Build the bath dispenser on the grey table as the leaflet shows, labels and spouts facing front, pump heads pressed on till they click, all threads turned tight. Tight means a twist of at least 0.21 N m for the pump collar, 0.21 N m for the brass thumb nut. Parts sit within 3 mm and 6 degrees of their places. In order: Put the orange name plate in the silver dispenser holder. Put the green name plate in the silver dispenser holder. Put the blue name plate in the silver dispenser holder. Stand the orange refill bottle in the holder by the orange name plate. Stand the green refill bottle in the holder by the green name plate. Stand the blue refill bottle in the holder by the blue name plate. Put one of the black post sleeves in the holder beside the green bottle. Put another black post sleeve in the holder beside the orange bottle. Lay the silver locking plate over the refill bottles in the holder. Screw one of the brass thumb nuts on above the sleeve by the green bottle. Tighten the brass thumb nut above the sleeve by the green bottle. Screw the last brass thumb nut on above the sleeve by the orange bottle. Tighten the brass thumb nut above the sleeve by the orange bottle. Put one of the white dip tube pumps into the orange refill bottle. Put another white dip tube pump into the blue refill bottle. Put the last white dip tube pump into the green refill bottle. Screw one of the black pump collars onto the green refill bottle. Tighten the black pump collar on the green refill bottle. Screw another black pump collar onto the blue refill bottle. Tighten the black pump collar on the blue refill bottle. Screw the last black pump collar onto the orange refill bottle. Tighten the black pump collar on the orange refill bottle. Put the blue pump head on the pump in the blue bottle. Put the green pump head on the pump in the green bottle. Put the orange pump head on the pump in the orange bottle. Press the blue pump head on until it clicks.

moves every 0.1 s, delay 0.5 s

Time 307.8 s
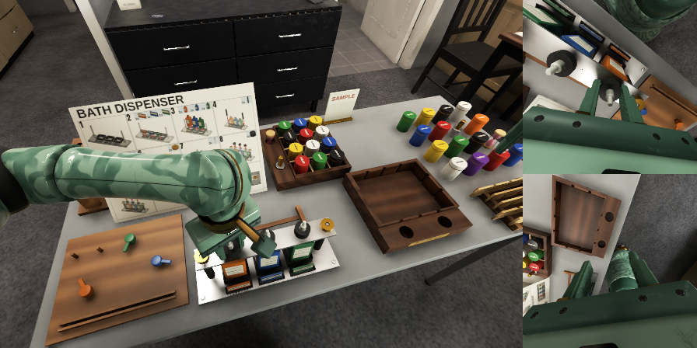C551 R603574317499600501572501430059e634529251 L482617297498600500414498449031e411564298 E500551

L500499500501556499500
L500499500500550499500e501514492
L500500500500541499500
L501500499500527499500
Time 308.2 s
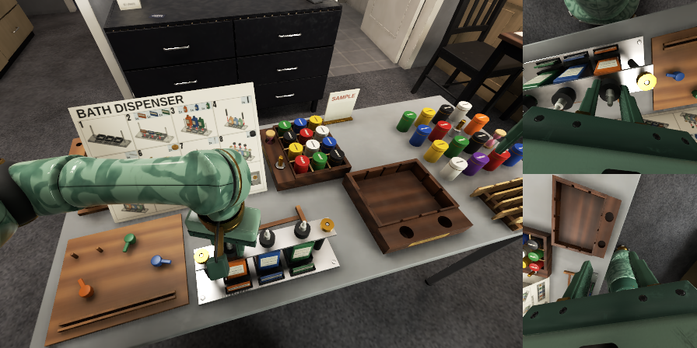C551 R603574317499600501572501430059e634529251 L482617297498600500404498527031e411569296 E500551

L500500499499513499500
hold
hold
L500499499500502500500
